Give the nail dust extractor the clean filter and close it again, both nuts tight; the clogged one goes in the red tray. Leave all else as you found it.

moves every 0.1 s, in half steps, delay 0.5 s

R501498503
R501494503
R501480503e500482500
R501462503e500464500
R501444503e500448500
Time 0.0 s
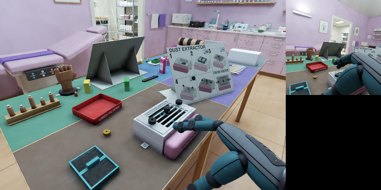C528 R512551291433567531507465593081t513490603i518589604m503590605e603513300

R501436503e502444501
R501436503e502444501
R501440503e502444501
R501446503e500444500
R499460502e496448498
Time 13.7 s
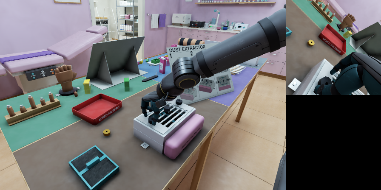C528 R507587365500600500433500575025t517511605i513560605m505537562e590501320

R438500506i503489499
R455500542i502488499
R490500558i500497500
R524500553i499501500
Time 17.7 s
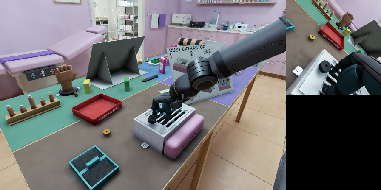C528 R513586361500600500433500575017t511519604i513560605m505537562e594498317

R456502463
R449500460
R439500484
R442500524i503488499
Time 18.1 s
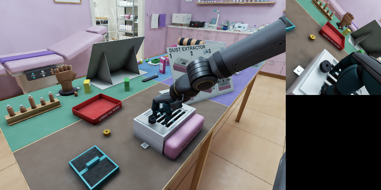C528 R513586360500600500433500575018t513518604i513560605m505537562e594498317

R470500552i501494499
R505500555i500499500
R535498550
R551498545
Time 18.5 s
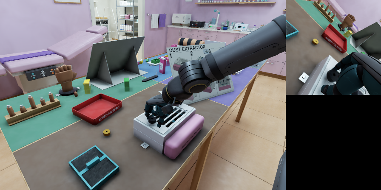C528 R505586355500600500433500575020t513518604i512565606m505537562e589500316

R561498516t491504499
R561498478t491512499
R530500448t497506499
R497500446t501501500
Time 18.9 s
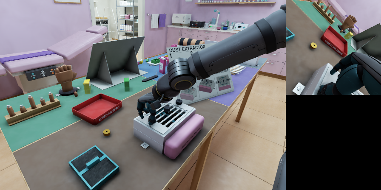C528 R502586362500600500433500574021t520515605i513560605m505537562e586503319

R466500453
R452500459e475512500
R441500487i502492499
R444500529i501488499
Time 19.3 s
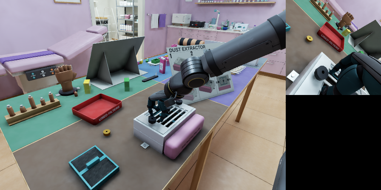C528 R511586362500600500433500574017t511519604i513561605m505537562e593499317

R471500555
R507500556i500499500
R536498548i500501500
R549498544
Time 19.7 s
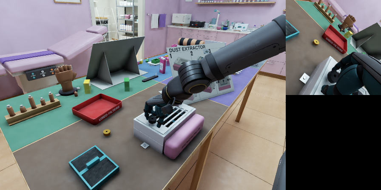C528 R504586356500600500433500575019t513518604i513562605m505537562e589500317

R561500516t492505500
R562500481t492512499
R548500460t497507499
Rt500502500
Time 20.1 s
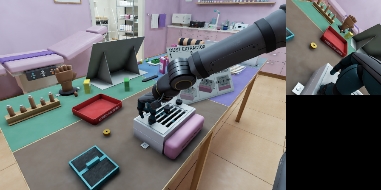C528 R502586362500600500433500574022t519513605i513559605m505537562e587502320

Rt502499500
hold
hold
hold
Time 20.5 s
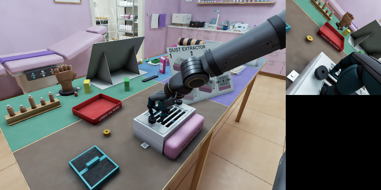C528 R513586361500600500433500574017t511519604i513560605m505537562e593499318

R484498487
R468500474
R455500461
R449500460
R441500487i502492500
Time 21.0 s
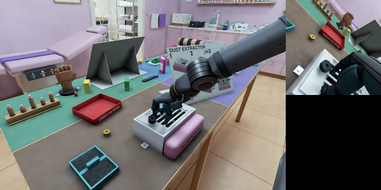C528 R513586361500600500433500574018t513518604i513560605m505537562e594498317

R445500528i502488500
R471500555
R507500556i500499500
R536498548
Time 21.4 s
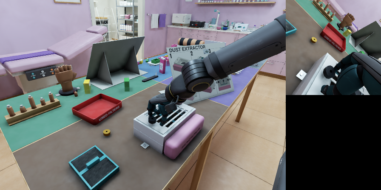C528 R507586357500600500434500575023t513518604i511570605m505537562e591500317

R549498544t497502500i499502500
R561500516t492506500
R560500477t493512499
R531500449t498506499
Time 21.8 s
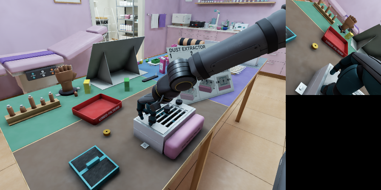C528 R501586361500600500433500574019t515516604i513559605m505537562e586503320

R497498446t501501500
R465500455
R452500459i501498500
R441500487i502491499
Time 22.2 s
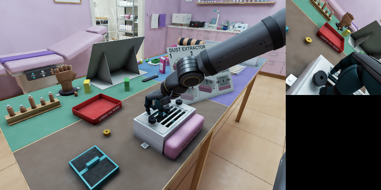C528 R511586363500600500433500574018t511518604i513561605m505537562e591500319

R445500528i502487499
R471500555i501494500
R506500553i500499500
R532498521i499502500
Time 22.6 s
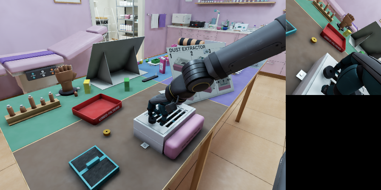C528 R507586357500600500434500575023t512518605i511570606m505537562e591500317

R539496498i500502500
R530498491t494503499i500498500
Rt497503499i500496500
Ri500496500
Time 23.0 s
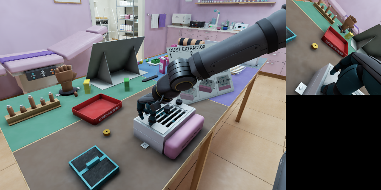C528 R501586361500600500433500574019t515517605i513559605m505537562e586503320

Ri500496500
Rt500503500i500497500
Rt501508499i501494498m500500498
Rt501512498i502490497m500500497
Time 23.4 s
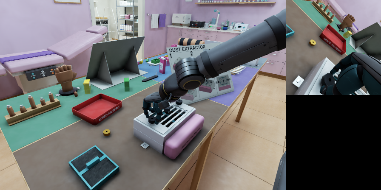C528 R506586361500600500433500575018t513517604i513558605m505537562e589501318

Rt500509498i501491497
Rt500509498i501490497m500500497
Rm500500497
hold
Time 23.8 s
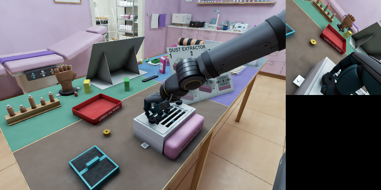C528 R506586361500600500433500575015t513519604i513557605m505537562e589501318

Rt501509498i502489497m500500497
hold
Rt501510498i501489497m500500498
Rm500500498
